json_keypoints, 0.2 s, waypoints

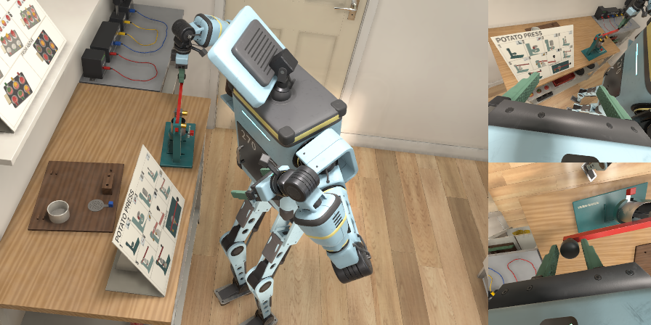R 107 -530 241, 1 -1 -100, 53 85 -1, 44. L 308 254 445, 16 -76 -63, -97 -25 5, 110. Base. Camera 974 1062 1533, -44 -57 -70, -84 54 10
{"right": {"points": [105.8, -529.2, 361.3, 89.7, -557.4, 241.5, 123.5, -503.6, 241.1]}, "left": {"points": [288.3, 346.0, 519.5, 245.1, 238.1, 447.9, 370.8, 270.7, 441.2]}, "base": [0.0, 0.0, 0.000]}

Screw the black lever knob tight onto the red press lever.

{"right": {"points": [105.9, -529.4, 361.3, 91.0, -555.8, 241.5, 122.5, -505.4, 241.2]}}
